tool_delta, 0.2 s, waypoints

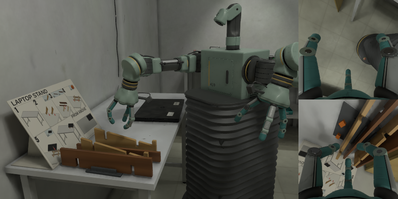R -129 355 970, -28 95 10, -32 0 -95, 49, tips 0 -33 146, 28 16 147, -28 16 146. L 339 325 762, -34 94 -2, -61 -20 76, 142, tips 0 82 147, 70 -41 147, -71 -41 146. Base. Camera 1245, -1 27 96, 100 5 0

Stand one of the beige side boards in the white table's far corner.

R503501519500501500494t500504500i496498500m504498500 L500500500500499499500t500500500i500500500m500500500 B500500500
